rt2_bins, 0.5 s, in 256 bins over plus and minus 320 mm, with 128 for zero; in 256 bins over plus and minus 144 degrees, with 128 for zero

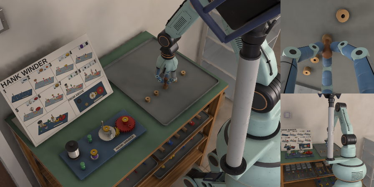R 381 55 60, 0 0 -100, 100 3 0, 15, tips 0 -15 147, 13 8 148, -14 8 147. Base. Camera -310 821 1162, 49 -43 -76, -66 -75 0

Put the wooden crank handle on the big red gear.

0 128 128 133 128 128 128 255 128 130 126 125 126 126 131 126 125 128 128 128
